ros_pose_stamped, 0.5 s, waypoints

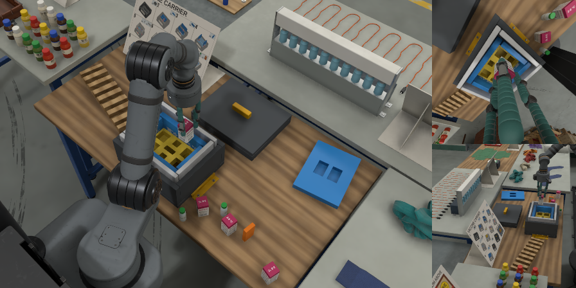R 529 206 235, 0 0 -100, -14 -99 0, 42. Base. Camera -87 -429 1345, 45 38 -81, 66 -75 2
pose: {position: {x: 0.5286, y: 0.2063, z: 0.2353}, orientation: {x: 0.997, y: -0.072, z: 0.000, w: 0.002}}
gripper: {position: 0.0424}
base: {forward: 0.0000, left: 0.0000, turn_left: 0.000}

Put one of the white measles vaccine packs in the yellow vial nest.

pose: {position: {x: 0.5294, y: 0.2059, z: 0.1670}, orientation: {x: 0.997, y: -0.080, z: -0.001, w: 0.001}}
gripper: {position: 0.0397}
base: {forward: 0.0001, left: 0.0002, turn_left: 0.000}
